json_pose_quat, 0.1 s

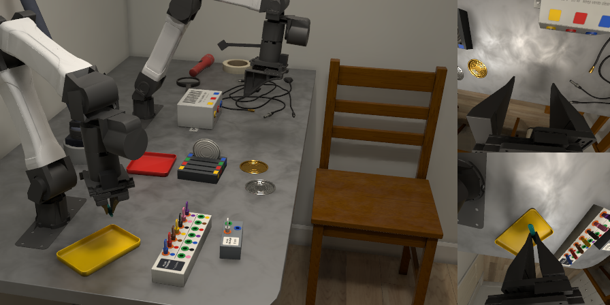R 202 -336 73, 9 -1 -100, 84 53 7, 8. L 386 251 128, -7 -13 -99, 8 99 -13, 69. Camera 594 -1229 656, -16 89 -43, 98 18 2
{"right": {"position": [0.202, -0.336, 0.073], "rotation": [0.045, 0.484, 0.874, 0.016], "gripper": 0.008}, "left": {"position": [0.386, 0.251, 0.128], "rotation": [0.034, -0.040, -0.997, 0.064], "gripper": 0.069}}

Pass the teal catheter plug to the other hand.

{"right": {"position": [0.204, -0.326, 0.076], "rotation": [0.053, 0.422, 0.905, 0.016], "gripper": 0.000}, "left": {"position": [0.383, 0.239, 0.130], "rotation": [0.037, -0.051, -0.995, 0.079], "gripper": 0.067}}
